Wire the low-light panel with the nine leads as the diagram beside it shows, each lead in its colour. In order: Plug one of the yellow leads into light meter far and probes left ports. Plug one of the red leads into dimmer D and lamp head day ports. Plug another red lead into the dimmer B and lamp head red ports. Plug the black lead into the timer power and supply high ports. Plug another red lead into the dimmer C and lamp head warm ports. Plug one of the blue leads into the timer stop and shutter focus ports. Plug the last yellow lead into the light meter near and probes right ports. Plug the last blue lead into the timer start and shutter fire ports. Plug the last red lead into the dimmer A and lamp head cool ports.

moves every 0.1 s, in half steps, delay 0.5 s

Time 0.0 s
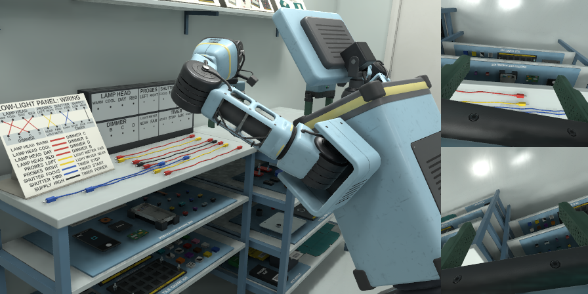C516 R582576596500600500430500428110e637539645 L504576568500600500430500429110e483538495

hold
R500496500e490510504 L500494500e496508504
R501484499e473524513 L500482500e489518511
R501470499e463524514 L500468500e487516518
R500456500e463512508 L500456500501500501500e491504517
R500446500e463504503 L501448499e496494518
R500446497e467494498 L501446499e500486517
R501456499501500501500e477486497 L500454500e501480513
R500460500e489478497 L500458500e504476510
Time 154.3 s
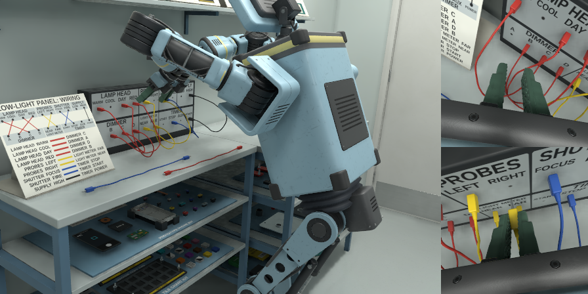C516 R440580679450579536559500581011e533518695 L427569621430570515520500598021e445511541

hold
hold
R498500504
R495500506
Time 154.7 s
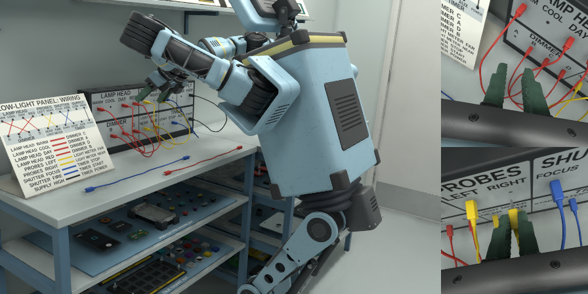C516 R439580680450579536559500581011e533519695 L427568620430570514520500598021e445511540

R493500507
R492502506
R492502506
R492500506
R492500506
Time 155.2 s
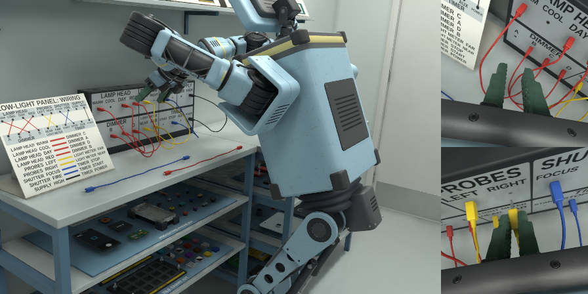C516 R439580680450579536559500581011e533519695 L427568620430570514520500598021e445511540

R491500509
R490500510
R488500511
R488500511
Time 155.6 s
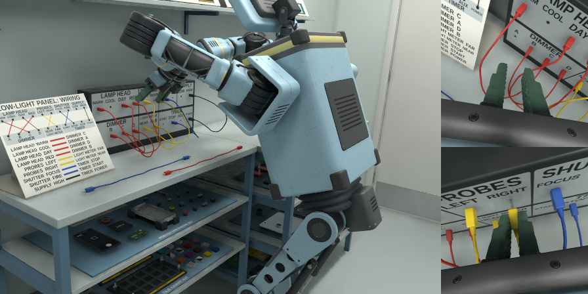C516 R437580682450579536559500581011e532520694 L427568620430570514520500598021e445511540

R487500512
R483500515e495498494
R480502517
R482502516
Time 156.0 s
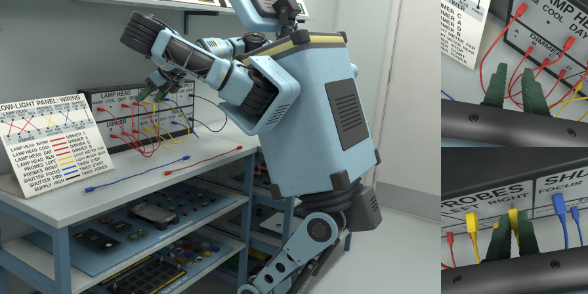C516 R436580683451579536559500581011e531521694 L427568620430570514520500598021e445511540

R480502517
R475502520
R495504504500500500500
R495502504502500503500
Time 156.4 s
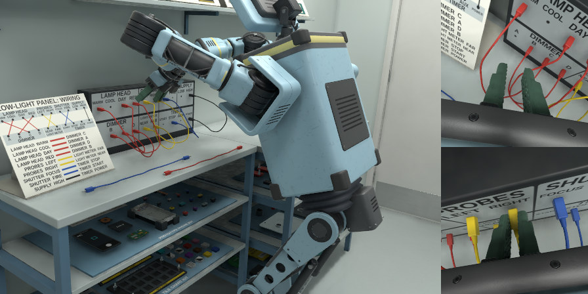C516 R435580683451580536559500581011e530521693 L427568620430570514520500598021e445511540

hold
R494502505
hold
hold
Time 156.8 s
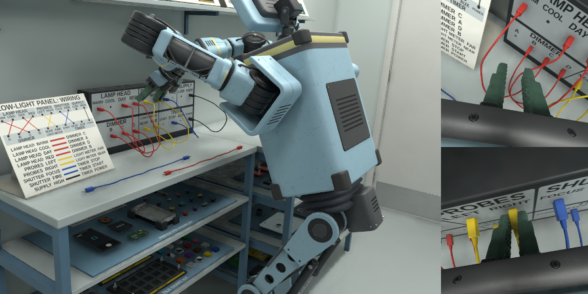C516 R435580683452580535559500581011e530521693 L428568620430570514520500598021e445511540

R498502501500500500500
hold
hold
hold
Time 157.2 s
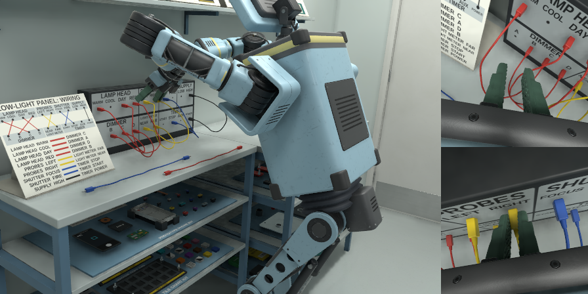C516 R435580683451579536559500581011e530521693 L427568620430570514520500598021e445511540

hold
R500500500
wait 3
R500500500500500500510
hold
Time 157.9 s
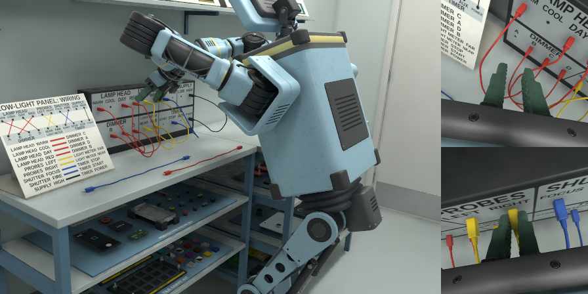C516 R435580683451579536559499581011e530521693 L427568620430570514520500598021e445511540

hold
hold
R500498500 L502502496500498500515
R503490498501500502500 L504504485500492500500
R511478495 L508508470500484500500
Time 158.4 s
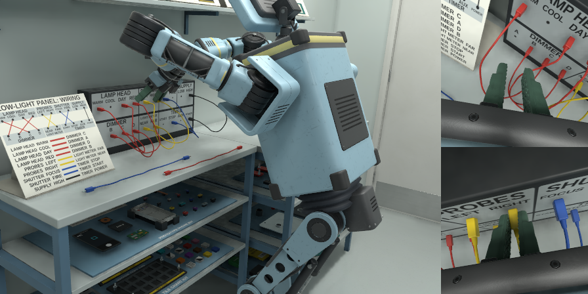C516 R435580683451579536559499581021e530521693 L427568620430570514520500598021e445511540

R522464486 L514512451500476503500
R537462483498506501515 L517516435500468503500
R554470486498514501500 L519518427500464503500
R565484495500524500500 L520520426500462503500
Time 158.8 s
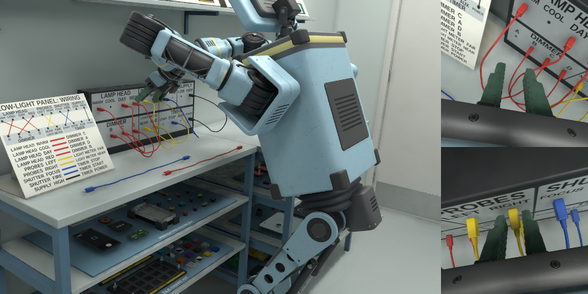C516 R435579683451579536559499581021e531520693 L427569619430570512517500598036e445511540

R574498500500532500500e524468505 L520520426500462503500e500504497
R582508504500536500500 L519516434500466503500e501500494
R588510505500538500500 L515512449498474501500
R588510505499540498500 L510508466498484501500
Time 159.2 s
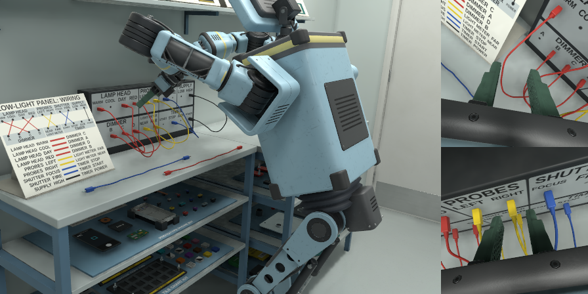C516 R443572680452579539563500578036e535514695 L431572605428569496495500600036e444512538

R586508506499540498500 L504504485498492501500
R587510504500538500500e516486505
R588510505502538499500e517482503
R590510504500540497500e515486504
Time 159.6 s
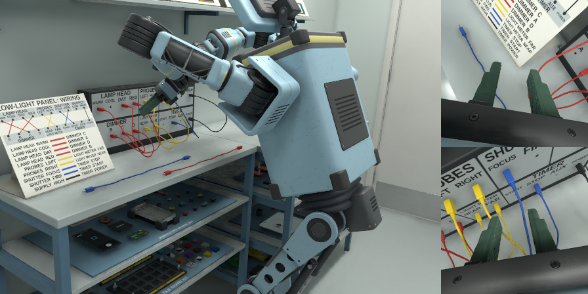C516 R461572681463578550581501559036e541509697 L435576591429567479471500596036e444513536

R588510503499540498500e515492507
R584510503500538500500e516492508
R574510503500534500500
R556508502499526498500
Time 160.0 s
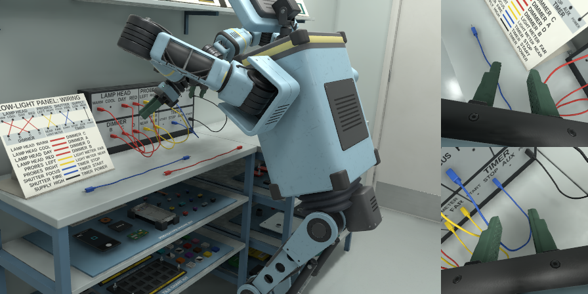C516 R480574682478578559594501534036e545505699 L435576589430567476467500594036e444513536

R533504501499516498500
R516502498
R504500499500502500500
hold
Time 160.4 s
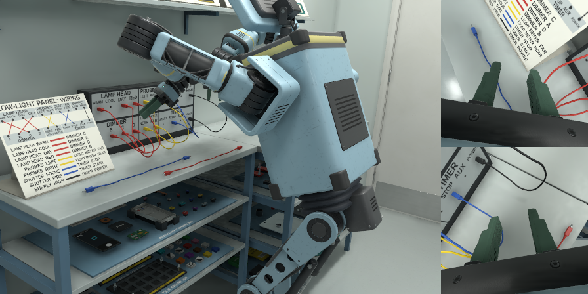C516 R498576682495578562600501506036e548503700 L435576589430567476467500595036e444513536

R500500500
hold
B500501500
B500504500
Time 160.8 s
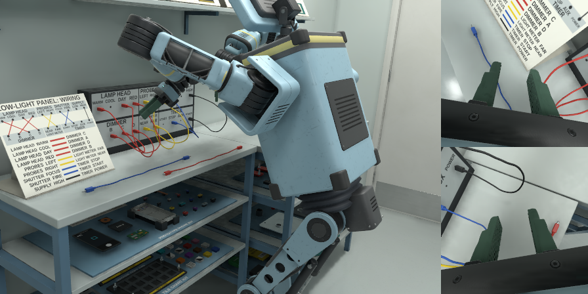C516 R503576682500578562600501499036e549503701 L435576589430567476467500595036e444513536

B500509500
R499500498 B500515500
B500520500
B500524500
B500528500
B500531500
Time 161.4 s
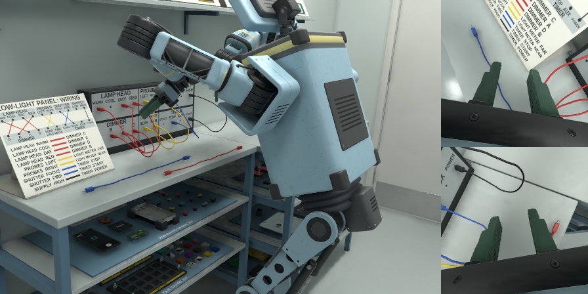C516 R503576682500578562600501499036e549503701 L435576589430567476467500595036e444513536

B500533500
B500534500
B500535500
B500535500
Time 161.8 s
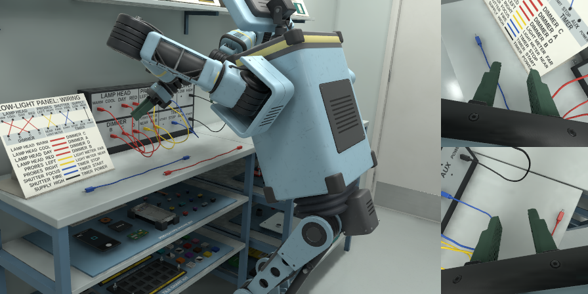C516 R496576673500578562600501499036e542503691 L428576579430567476467500595036e437513526

B500534500
B500533500
B500530500
B500527500
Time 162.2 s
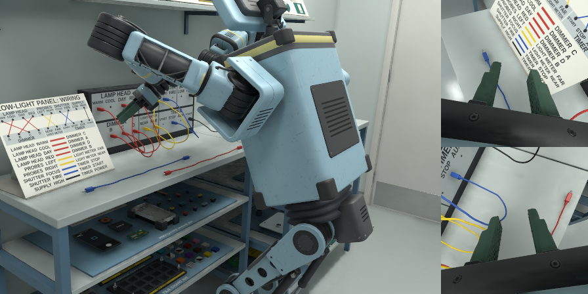C516 R487576660500578562600501499036e533503679 L419576567430567476467500595036e428513514

B500523500
B500518500
B500513500
B500508500
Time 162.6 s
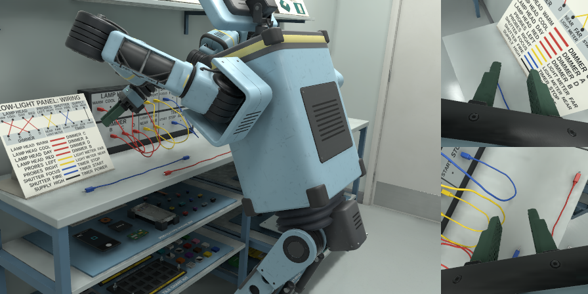C516 R478576648500578562600501499036e525503667 L411576555430567476467500595036e419513502

hold
hold
R503502500 L503500500
R503506490500506500500 L506506495500494500500
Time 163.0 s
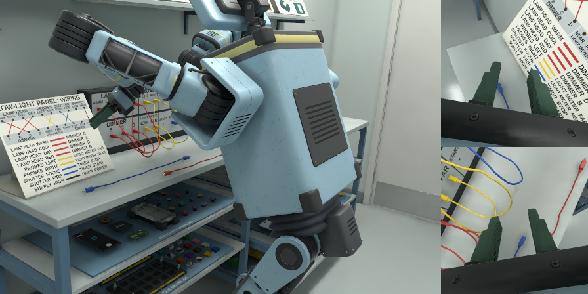C516 R473576641500578562600501499036e520503660 L406576548430567476467500595036e415513495

R505510476500512500500 L511512487500488500500
R509520461499522498500 L520522480500478500500e500494524
R514532451497530500500 L527530476500470500500e504492539
R513542456497532500500 L522542479500468500500e498508541
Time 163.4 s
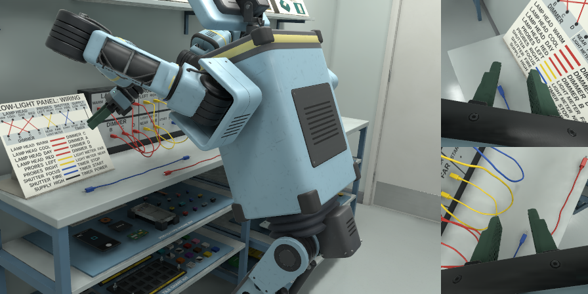C516 R473577641500578562600501499036e520503660 L406576548430567476467500595036e414513495

R504550468499532498500 L512552486500468500500e491524539
R495564486500530500500 L499564498499470498500
R487572502500526500500 L487572509499474498500
R482574513500524500500e471548494 L482574513500476500500
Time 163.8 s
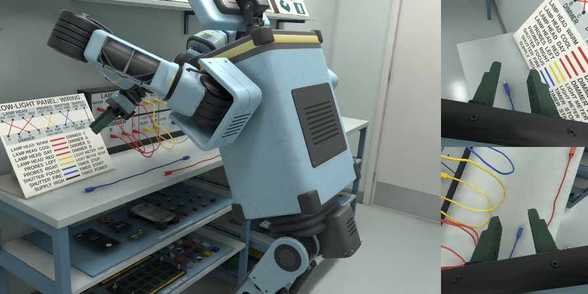C516 R475581633510579561599500483036e512506655 L410581544434567465453500588036e414512500

R481576514498522501500 L482576513500478500500
R482574513498522501500 L482574513500478500500
R482570513500520500500 L484568512501480502500
R485558511500516500500 L487554509503484500500
